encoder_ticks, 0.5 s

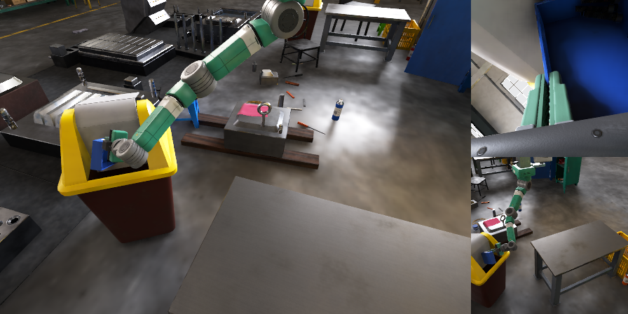R joints 146 59 -89 37 -2 -92 54, -541 -410 166, -88 39 -27, 2 -55 -83, 4. Torso joints 41. Camera 175 -975 775, -24 71 -67, 94 33 1
3708,2725,1039,2474,2021,1002,2667,4,41

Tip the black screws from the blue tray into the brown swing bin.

3695,2670,1004,2473,1895,925,2929,1,42
